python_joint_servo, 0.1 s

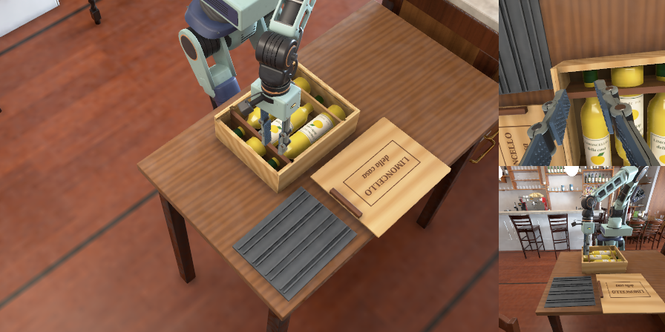R joints -3 44 -57 102 -133 -54 9, 447 -315 154, 9 -5 -99, -99 -14 -9, 36. Torso joints 369. Base. Camera 972 -900 1287, -39 37 -85, 68 73 1
arm.servo_j([-0.053, 0.759, -0.992, 1.775, -2.316, -0.950, 0.164])
arm.gripper.move(0.036)
torso.move(0.369)
base.move(0.000, 0.000, 0.000)

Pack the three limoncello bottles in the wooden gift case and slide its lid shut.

arm.servo_j([-0.075, 0.696, -0.975, 1.824, -2.319, -0.864, 0.023])
